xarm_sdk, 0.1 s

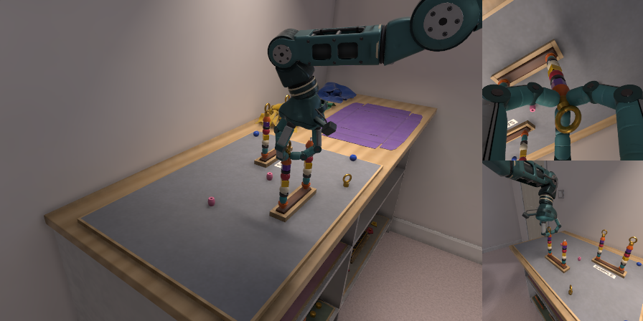R 593 99 167, 19 12 -97, 82 52 23, 11, tips 0 -13 135, 12 7 136, -12 7 136. Base. Camera 259 738 510, 52 -73 -44, -81 -59 2
arm.set_servo_cartesian([592.6, 99.4, 166.9, 166.9, 0.3, 122.5])
arm.set_gripper_position(62)
arm.move_thumb(0.0, -12.9, 134.9)
arm.move_index(12.2, 7.1, 136.1)
arm.move_middle(-12.2, 7.0, 135.7)
base.move(0.0, 0.0, 0.0)

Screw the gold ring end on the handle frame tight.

arm.set_servo_cartesian([593.9, 97.1, 167.9, 166.6, -0.2, 93.1])
arm.set_gripper_position(0)
arm.move_thumb(0.0, -8.3, 132.3)
arm.move_index(3.3, 1.6, 130.1)
arm.move_middle(-3.8, 2.2, 129.8)
base.move(0.1, 0.0, 0.0)
